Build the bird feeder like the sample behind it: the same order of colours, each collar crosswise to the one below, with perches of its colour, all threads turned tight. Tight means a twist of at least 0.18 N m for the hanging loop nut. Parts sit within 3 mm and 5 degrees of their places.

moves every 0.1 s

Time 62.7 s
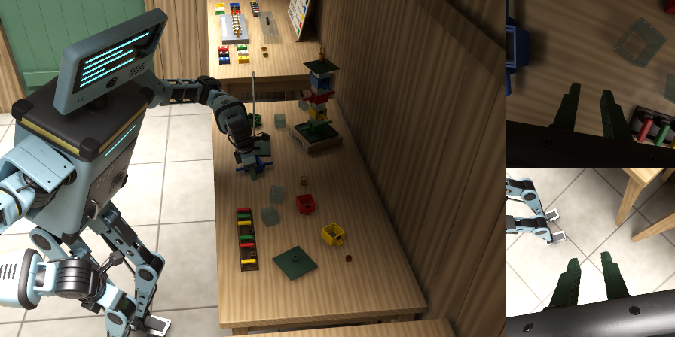C538 R412758434520590539589500455027e324700413 L495789595520598503517500401027e452735666

L488496450499504507500
L488496449498503508500
L489496450498503508500
L489497453499504508500e520509459
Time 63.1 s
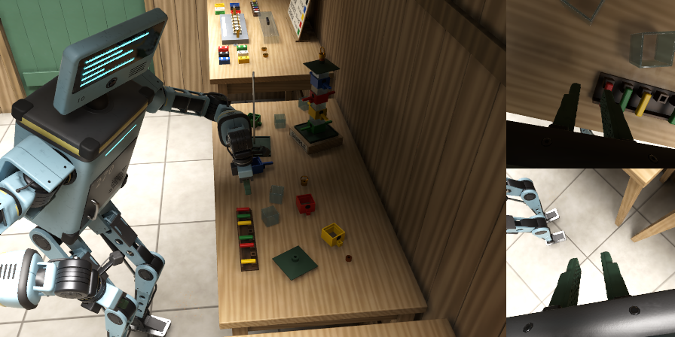C538 R412758434520590539589500455027e324700413 L490787573508600501512500401027e461743648

L490498457499504507500
L492502466499503505500
L494510475499502504500
L496516485
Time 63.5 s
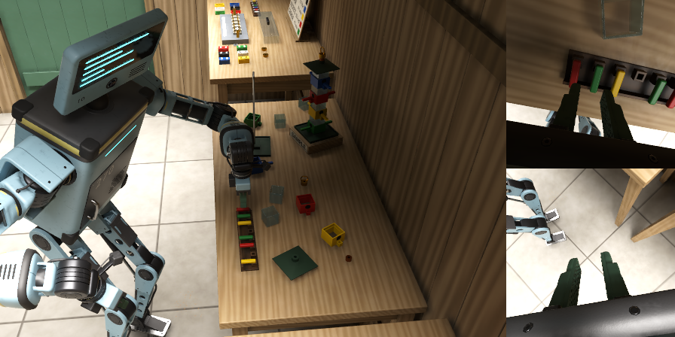C538 R412758434520590539589500455027e324700413 L487790559501600500508500400027e466746634

L498519493500500501500
L499515498
L500507500
L500502500
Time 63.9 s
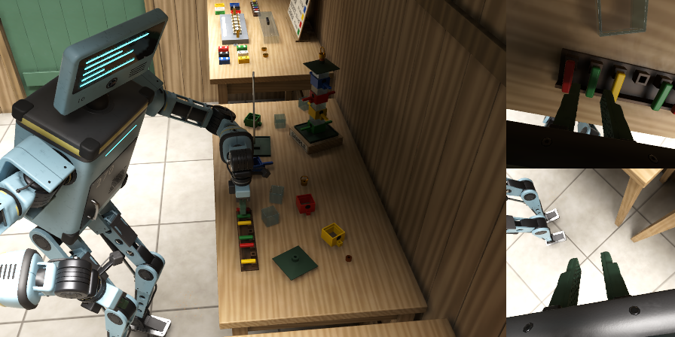C538 R412758434520590539589500455027e324700413 L486795558500600500508500400027e465749632

hold
hold
L501506499
L501513498
L500516498
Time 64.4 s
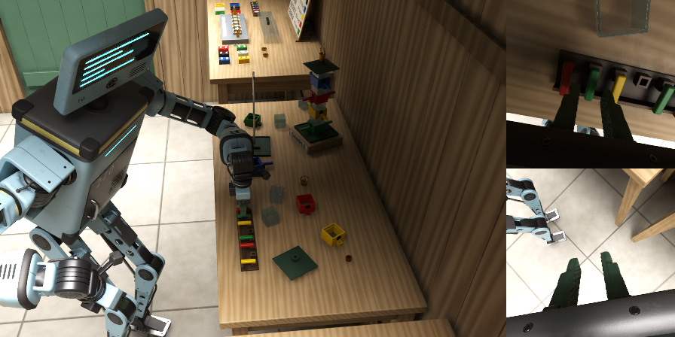C538 R412758434520590539589500455027e324700413 L486798558500600500508500400027e465750632

L500516499
L500512500
L500507500
hold
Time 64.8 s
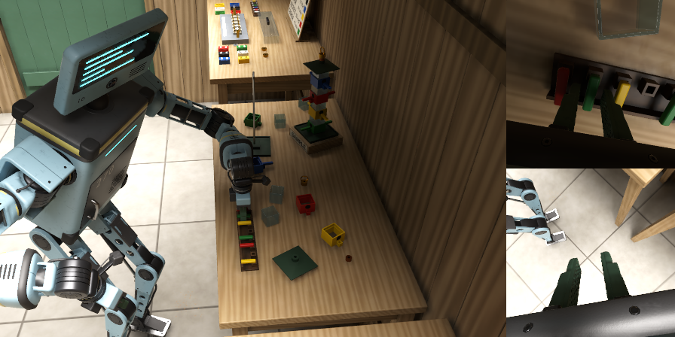C538 R412758434520590539589500455027e324700413 L486803558500600500508500400027e464752631

L500501500
L500500500500500500473
hold
hold
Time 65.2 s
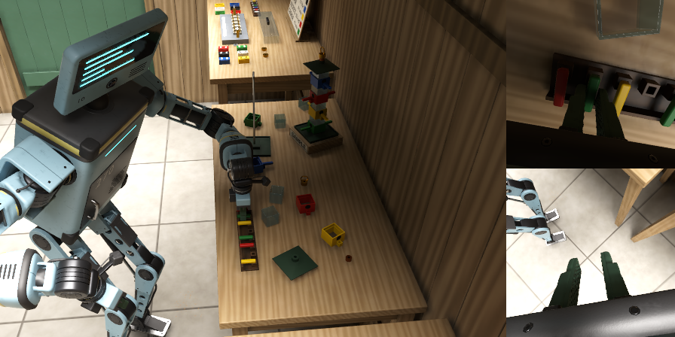C538 R412758434520590539589500455027e324700413 L486804557500600500508500400011e464752631

hold
L501498500
L500490500
L500481500
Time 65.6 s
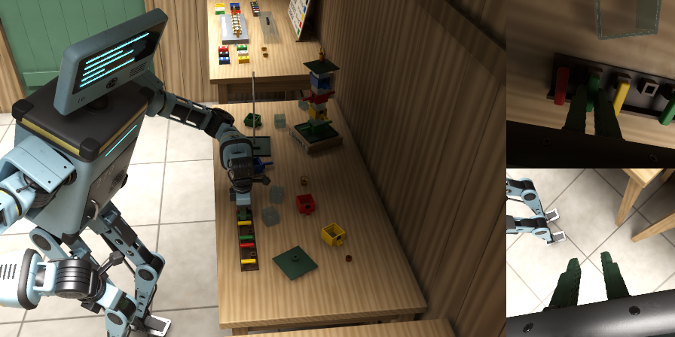C538 R412758434520590539589500455027e324700413 L486802557500600500508500400011e464751631

L499475502
L498474506500501500500
L495480513500502500500
L491489523500502500500
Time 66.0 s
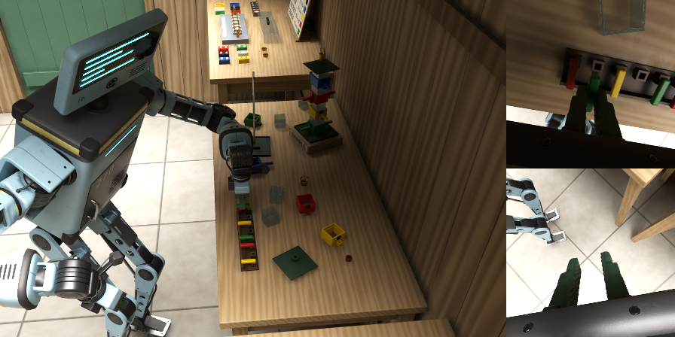C538 R412758433520590539589500455027e324700413 L486791560501600500506500400011e465747634

L486496535500503501500
L483498545500504501500
L481499550500504500500
L480500551500505500500
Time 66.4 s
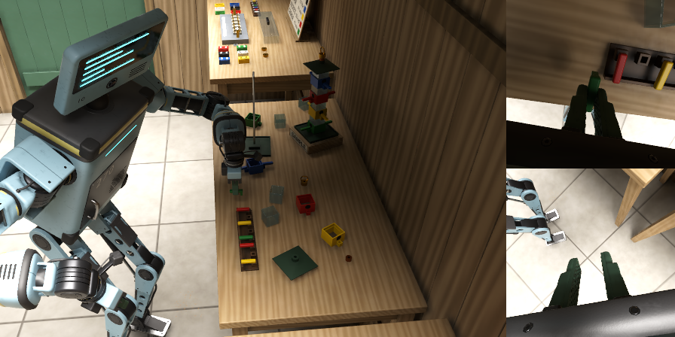C538 R412758434520590539589500455027e324700413 L479790579500600499501499400011e458743653

L480500551501505500500
L480499551501504500500
L480499550500504500500
L480499550500504501500
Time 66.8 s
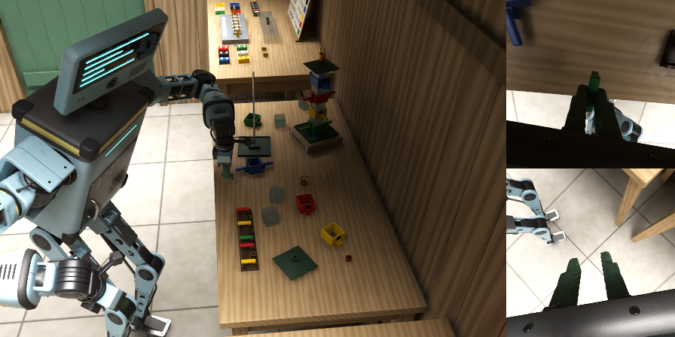C538 R412758434520590539589500455027e324700413 L470790602501600500494500400011e444730674

L481499551500505501500
L481499551500505500500
L482499552500504500500
L485499552500504500500e463442512
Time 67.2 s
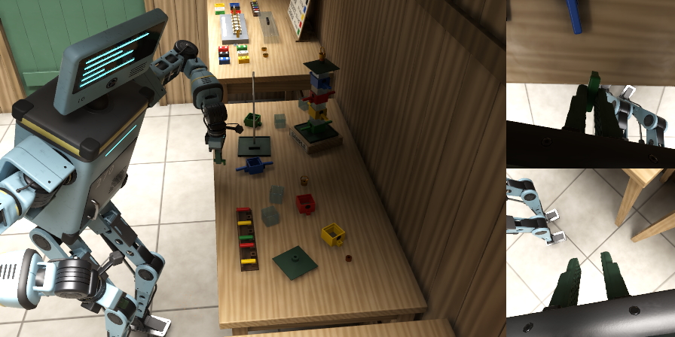C538 R412758434520590539589500455027e324700413 L462789624500600500487500401011e427705687

L488499553500505500500e465449505
L492499554500505500500
L496499555501504500500
L500499554501504500500
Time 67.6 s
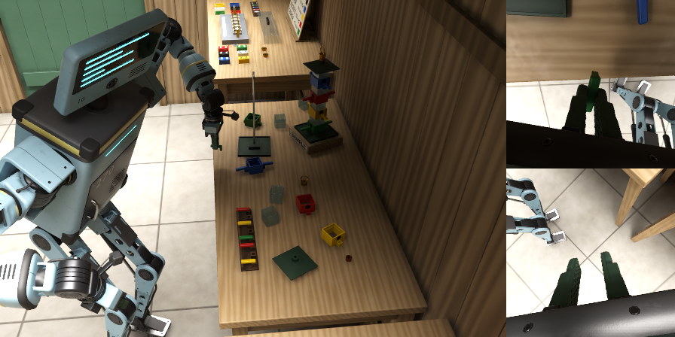C538 R412758434520590539589500455027e324701413 L458789648500600500480500402011e414684688

L504499554500505500500
L508499554500505500500
L511499553500505500500e492498501
L514499552500505500500e495505503
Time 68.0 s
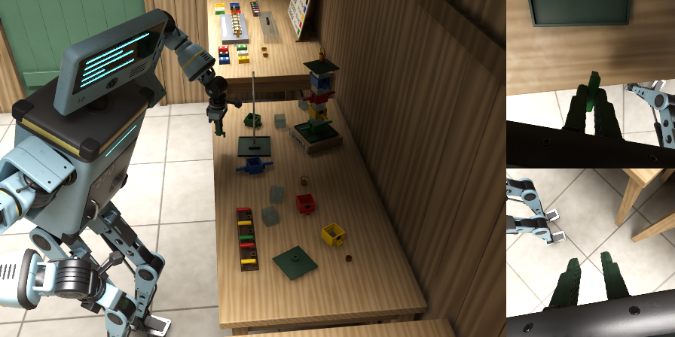C538 R412758434520590539589500455027e324700413 L461789672500600500474500404011e409679687

L517499552500505500500e499511504
L519499551500505500500
L520499551501505500500
L519499551501505500500
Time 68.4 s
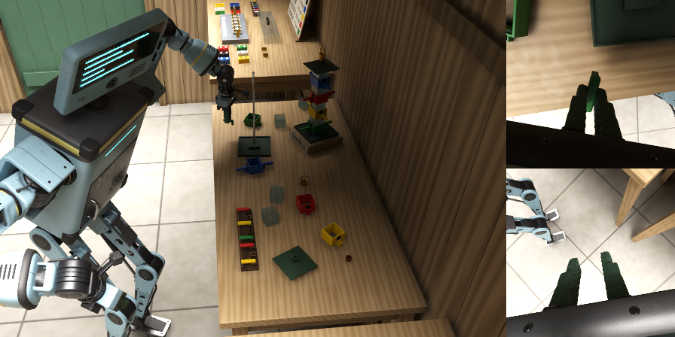C538 R412758434520590539589500455027e324700413 L469788695500600499467499406011e410685689

L518499550500505499500
L518499548500504499500
L514503539501503500500
L510507527501503500500
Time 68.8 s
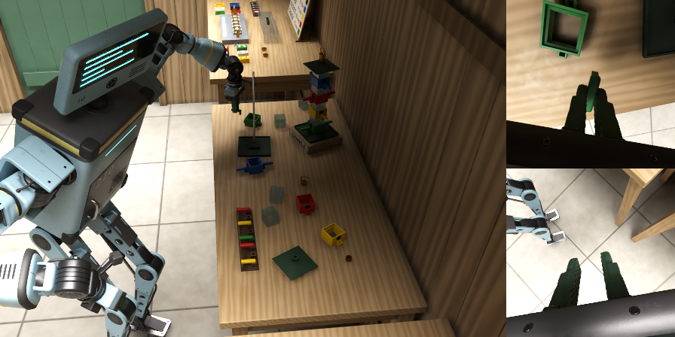C538 R412758434520590539589500455027e324700413 L477788715500600499461499408011e416694690

L506512516
L503515508
L501511503
hold
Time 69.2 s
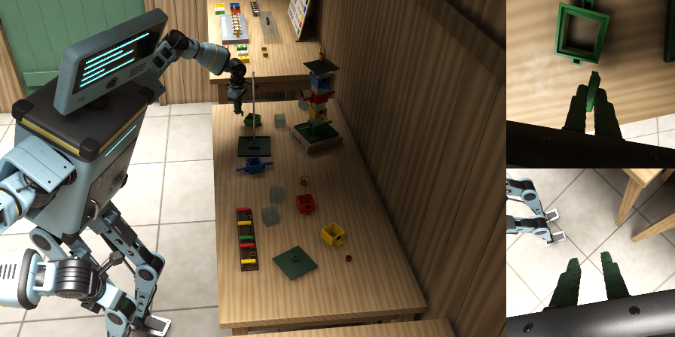C538 R412758434520590539589500455027e324700413 L479794719500600499460499409011e420699689

hold
hold
L503505508
L506510515
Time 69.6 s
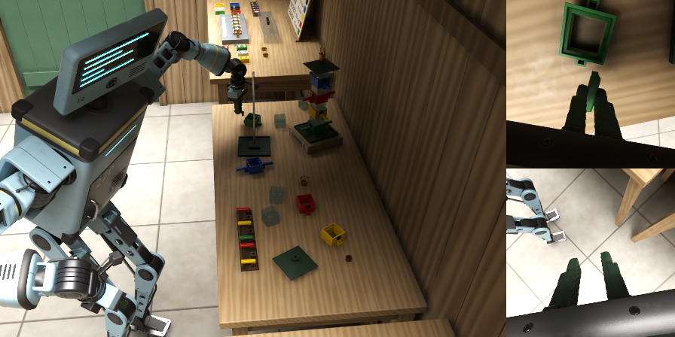C538 R412758433520590539589500455027e324700413 L479795722500600500460500408011e421700689

L507514513
L507515508
L504513504
L502509501
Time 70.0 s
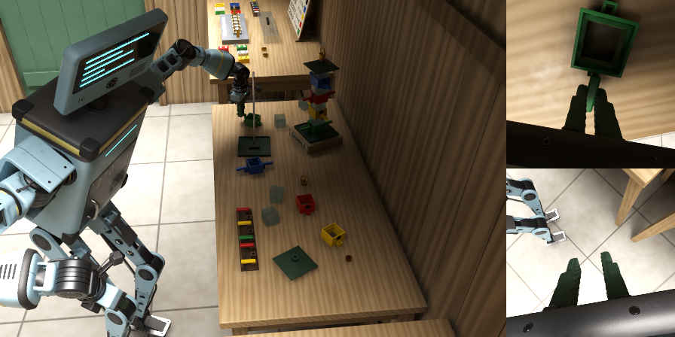C538 R412758434520590539589500455027e324700413 L482801725500600500460500409011e426708688

L500507500
L500508500
L500510500
L500510500
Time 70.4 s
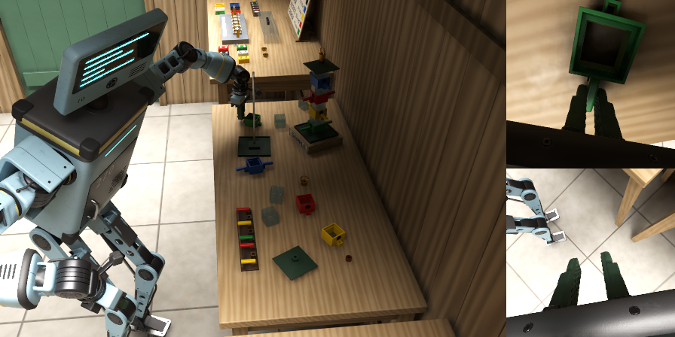C538 R412758434520590539589500455027e324700413 L482805725500600500460500408011e427710687

L500506500
L500502500
hold
L500502500500500500500
hold
L500502500500500500516
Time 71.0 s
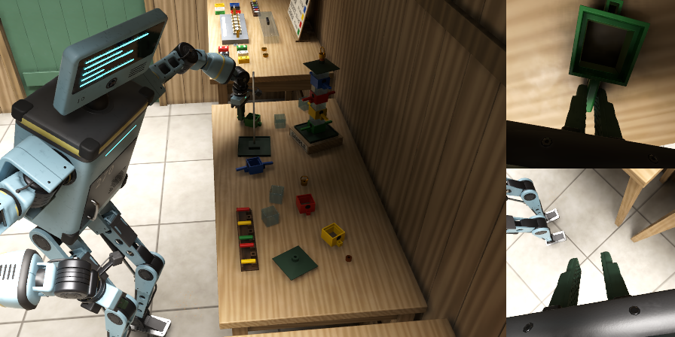C538 R412758433520590539589500455027e324700413 L482805725500600500460500408011e428711687

hold
hold
hold
L500497499
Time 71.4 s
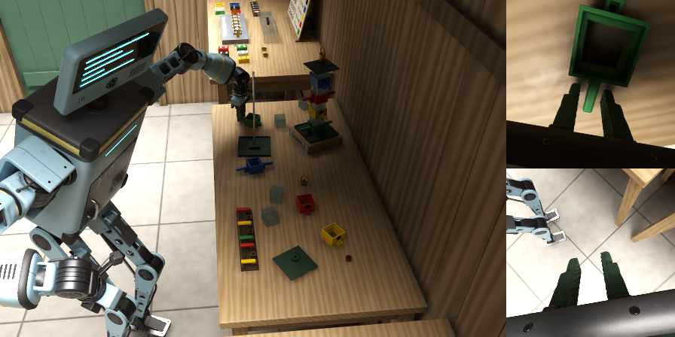C538 R412758434520590539589500455027e324700413 L482806725500600500460500408027e428711687

L500489499
L499481500
L496475502500501500500
L492475504500503500500
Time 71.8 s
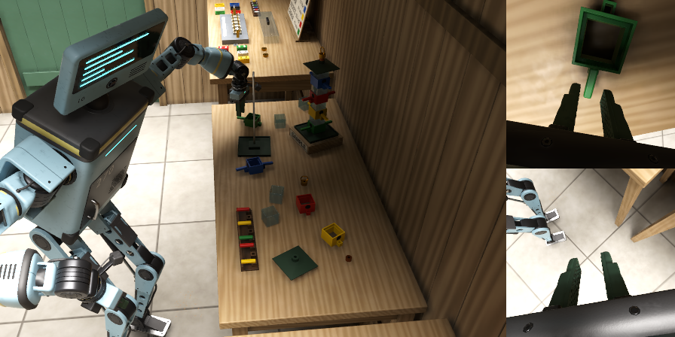C538 R412758434520590539589500455027e324700413 L481797725500600500459500409027e425706688

L482482508500506499500
L473491510499510498500e479484505
L463496511499515498500e476483505
L458498507498520498500
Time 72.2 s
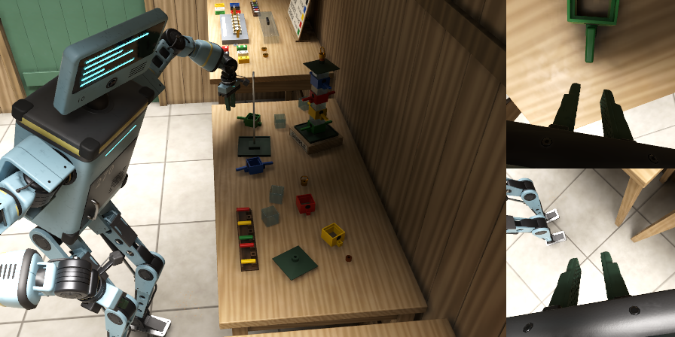C538 R412758434520590539589500455027e324700413 L467793730503600499442500418027e416698690

L461498493498523497500
L472499477497524497500
L485498463497523498500
L498498453497522498500
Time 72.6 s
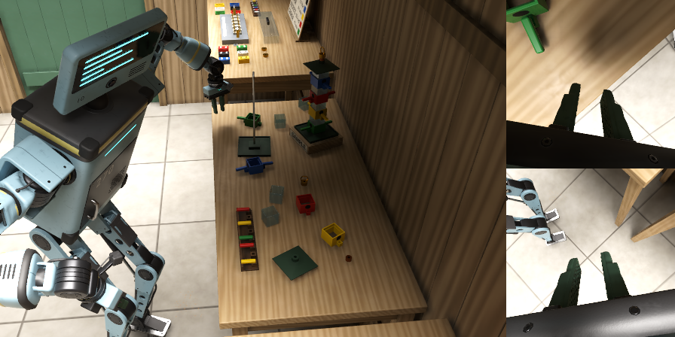C538 R412758434520590539589500455027e324700413 L457793718505600493418500443027e405689691

L506498447497520499500
L509498446498518499500
L511498446498517499500e500495498
L511498446497517499500
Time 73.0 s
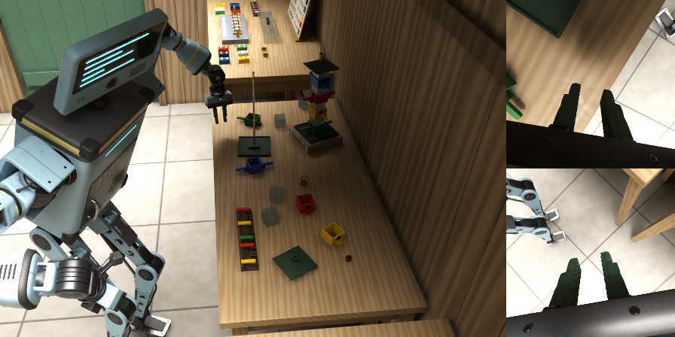C538 R412758434520590539589500455027e324700413 L461792694504599488405500469027e404684689

L512498446497517499500
L511498446497517500500
L511498445497517500500
L510498446497517500500
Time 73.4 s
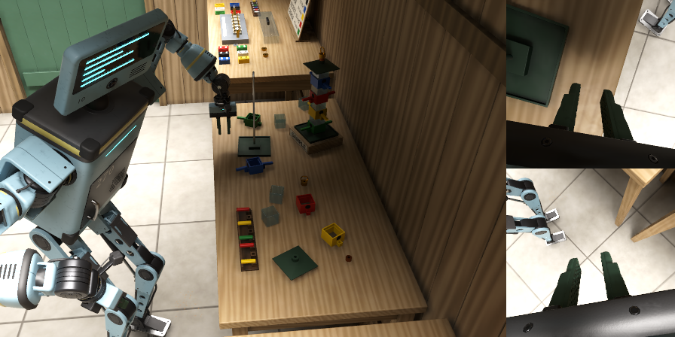C538 R412758434520590539589500455027e324701413 L466791670501599483400500494027e408684689

L510499446497517500500
L510499446497517500500e517519502
L511498446497517501500e519524502
L511497447497517501500e522527500
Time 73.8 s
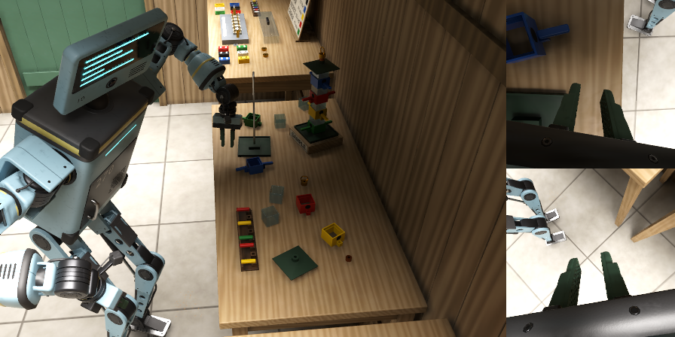C538 R412758434520590539589500455027e324700413 L470790646495598480402500521027e416692689

L510498447497517501500
L510498447497517500500
L510498447497517501500
L510498446497517501500
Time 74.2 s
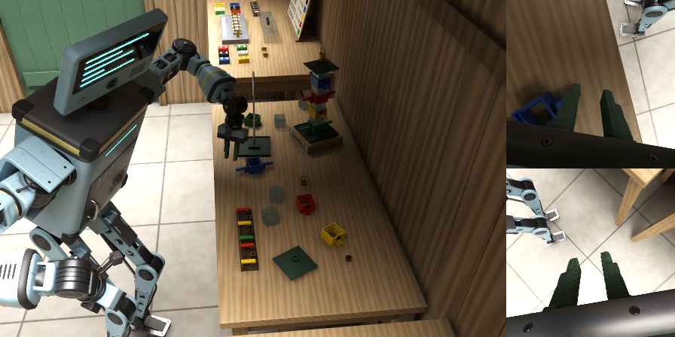C538 R412758434520590539589500455027e324701413 L474789622488597477411500546027e428707687

L510498447497517501500
L510498447497517502500
L510498447498517502500e538538469
L510498447498517501500
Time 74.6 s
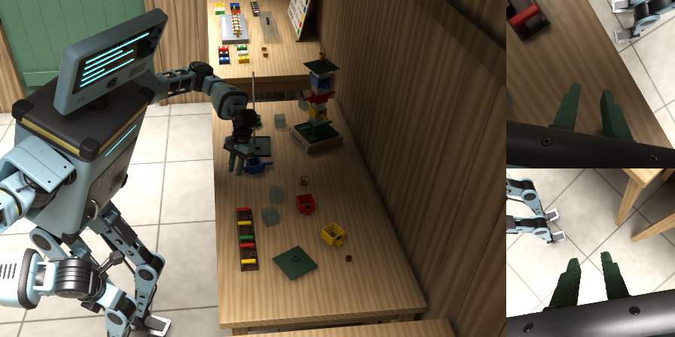C538 R412758434520590539589500455027e324700413 L479788598480596478426500567027e444725676

L510498447498517501500
L509499447498517502500
L510498448498517502500
L510498448498517502500
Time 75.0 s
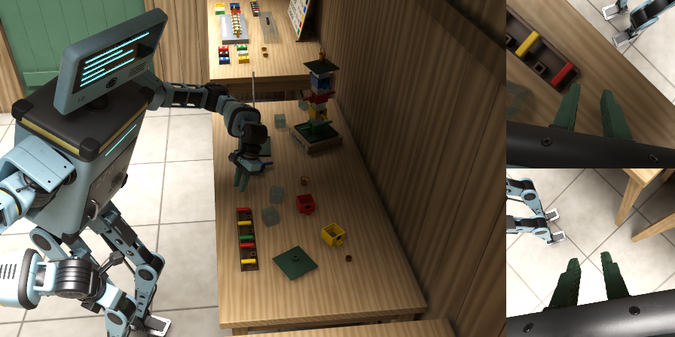C538 R412758434520590539589500455027e324700413 L483787575472594482446500584027e459737656

L510498447498517502500
L510498447499517503500
L510498448499517503500
L510498448499516502500
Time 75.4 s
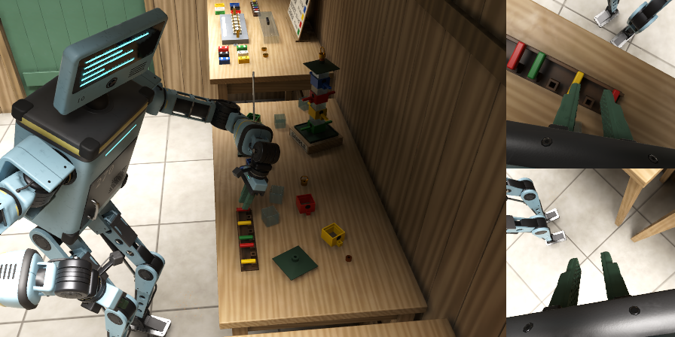C538 R412758434520590539589500455027e324700413 L487786552464593489470500596027e470741629

L509498451499516502500
L509500455499515502500
L507507465499511501500
L504514476499507500500
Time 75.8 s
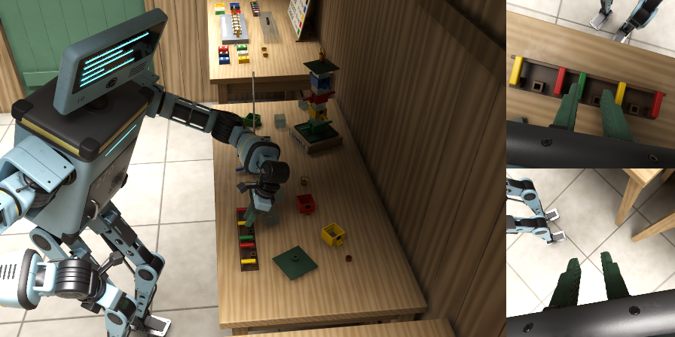C538 R412758433520590539589500455027e324700413 L490788534459591496490500600027e474738604

L503519488499504500500
L502520495
L501513498
L500504500
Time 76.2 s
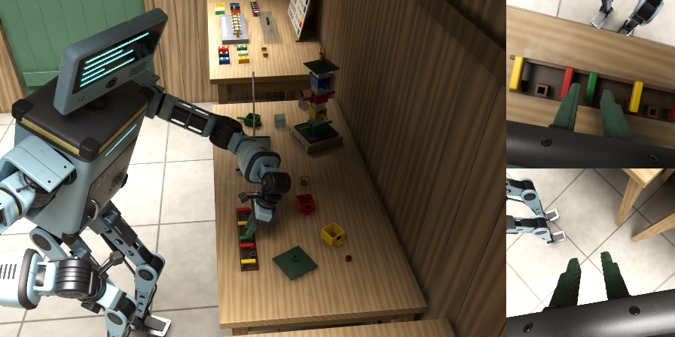C538 R412758434520590539589500455027e324700413 L491794531459591497493501600027e472740599

hold
hold
L498507501
L496514501
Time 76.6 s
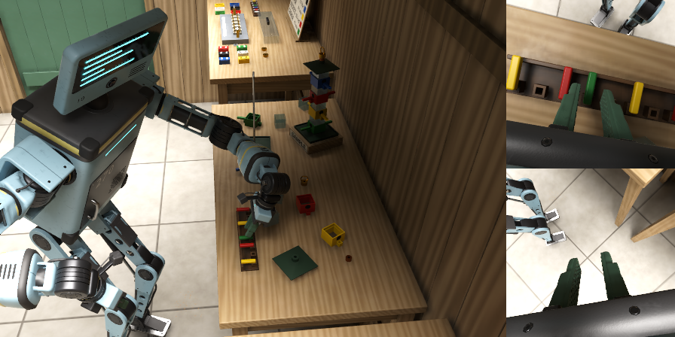C538 R412758434520590539589500455027e324700413 L490797532459591496492500600027e472741599

L495517501
L496515500
L497512500
L498507499501500500473
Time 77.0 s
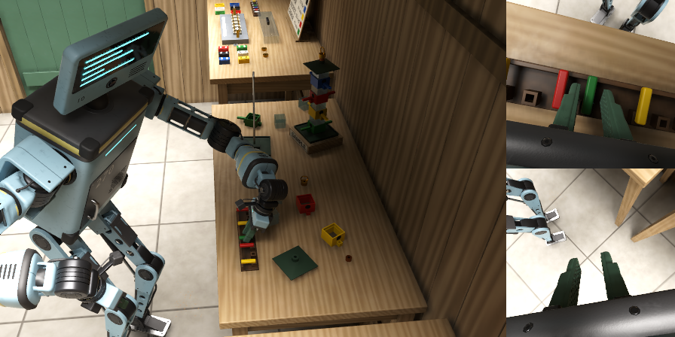C538 R412758434520590539589500455027e324700413 L489802532459591497492500600027e471744599

L499503500
hold
hold
L500498500
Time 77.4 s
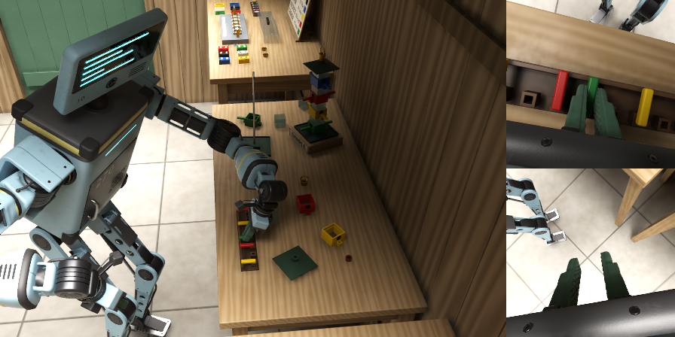C538 R412758434520590539589500455027e324700413 L488803532459591497493500600011e471744599

L500490500
L500481500
L499475501
L495474502500499500500
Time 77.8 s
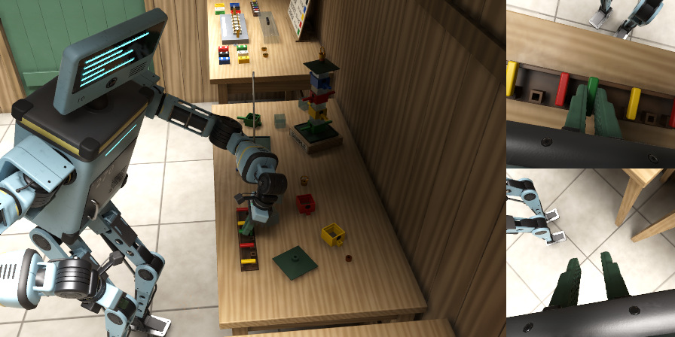C538 R412758434520590539589500455027e324700413 L488794532460591497492500600011e472741601

L487480503500496500500
L478489507500493501500
L467496513500489501500
L459499518500485500500
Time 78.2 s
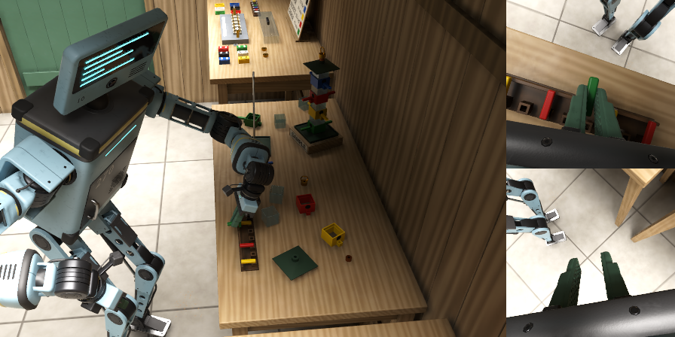C538 R412758433520590539589500455027e324700413 L477790536461592491479500598011e472743611

L456500525500482500500
L459499531500481501500
L466500537500480501500
L473500542500480501500
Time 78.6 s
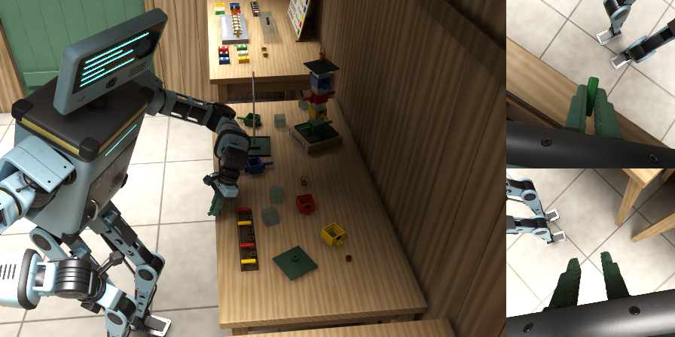C538 R412758434520590539589500455027e324700413 L460790551465592480451500587011e465747634

L481500547500480501500
L489499551500481500500
L497499552500482500500
L502499552500483500500
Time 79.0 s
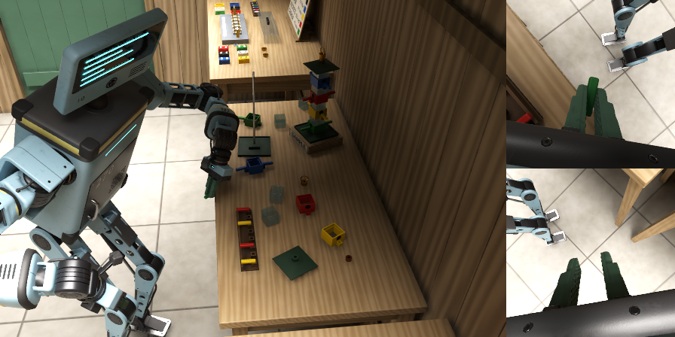C538 R412758434520590539589500455027e324700413 L456789573472591470428501569011e453741661

L503500553500484500500
L504500553500484501500
L505499553500484501500
L505499553501484500500
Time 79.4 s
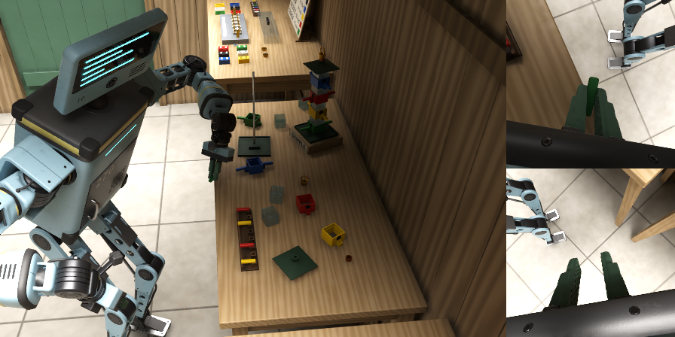C538 R412758434520590539589500455027e324700413 L458789597480591464413500549011e437721681

L505499552501484500500
L505499553500484500500
L505499554500483500500e470451508
L505499553500483500500e472460504
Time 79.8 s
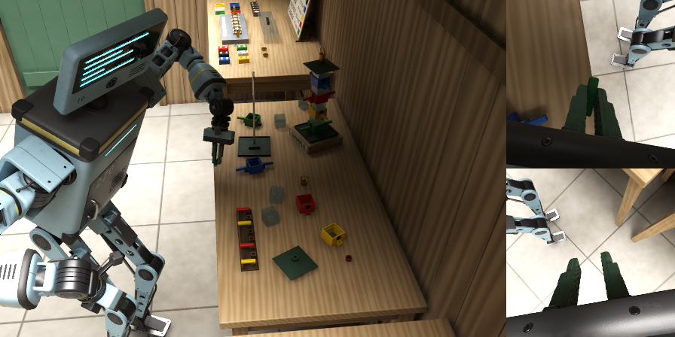C538 R412758434520590539589500455027e324700413 L461789621489591460403500525011e423698688

L506499553500484500500e474467502
L505499553501484500500
L505500553501484500500
L505499554500484500500
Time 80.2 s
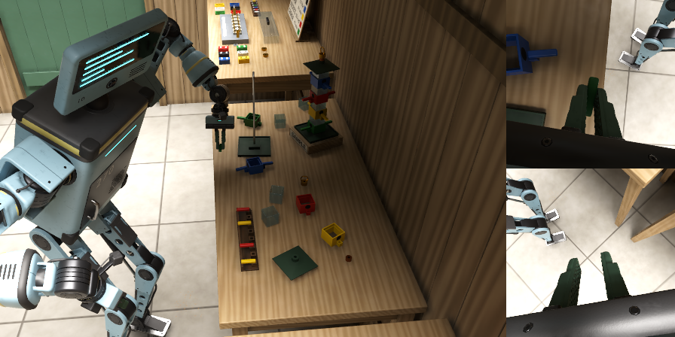C538 R412758434520590539589500455027e324700413 L463788644500591460400500501011e413685688

L505499554500483500500
L505499554500483500500
L505500554500484500500
L505499553500484500500
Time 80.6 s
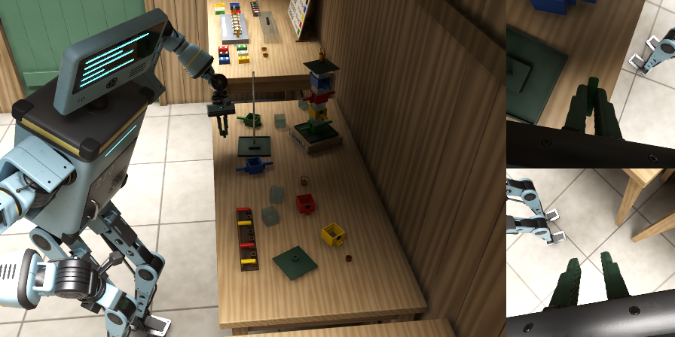C538 R412758434520590539589500455027e324700413 L465788668510591460403500475011e406683689

L505499554500484500500
L505499554500483500500
L507500554501482500500
L511500553501482500500
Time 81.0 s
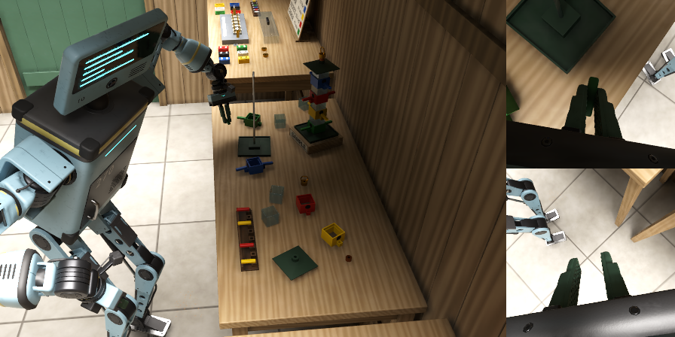C538 R412758434520590539589500455027e324700413 L468787692520591465413500451011e403686690

L520499549500479500500
L530499544500476500500
L542500530501476500500
L550500515501476500500e524516499
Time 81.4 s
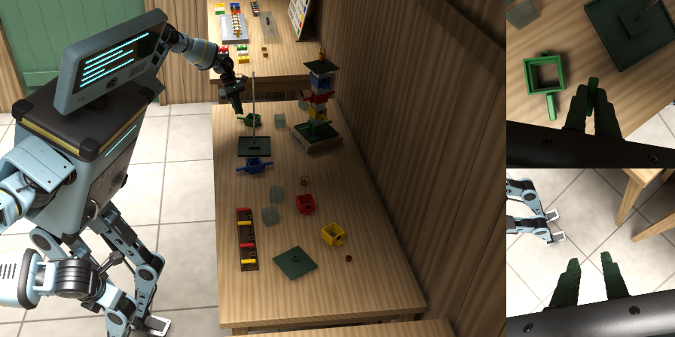C538 R412758434520590539589500455027e324700413 L483787709531591474435500424011e411692690

L552500501500478500500e523516498
L550500493500481499500
L540504490501486499500
L528508491501491500500
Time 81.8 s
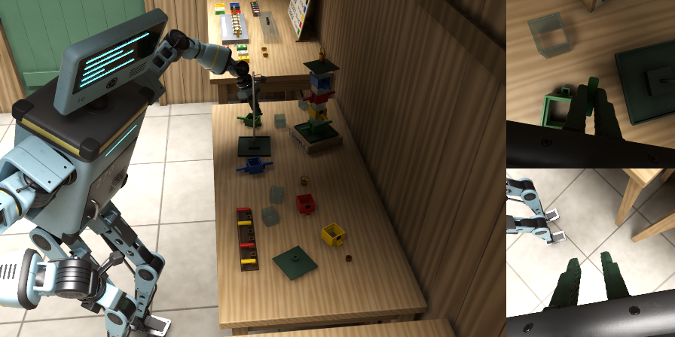C538 R412758434520590539589500455027e324700413 L503788706537591483457500410011e420699689

L516512495500495500500
L508515498
L503511499
hold
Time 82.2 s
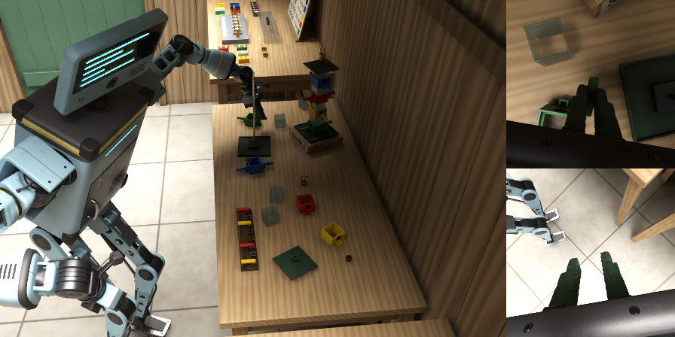C538 R412758434520590539589500455027e324700413 L506793705537591484459500409011e424703688

L499500499500500500500
hold
L500501502
L503505511
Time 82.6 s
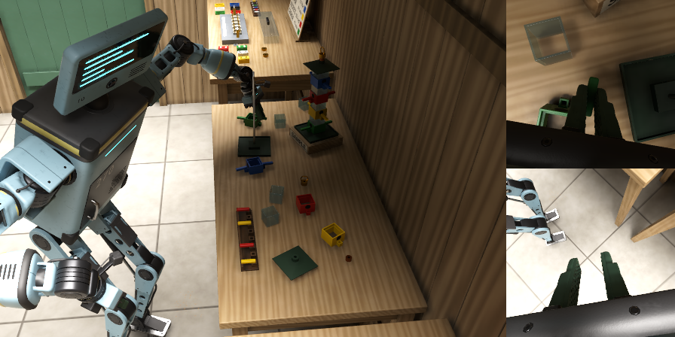C538 R412758434520590539589500455027e324700413 L506793706537591484459500409011e424704688

L505510520
L504514521500499500500
L503515515
L501513508
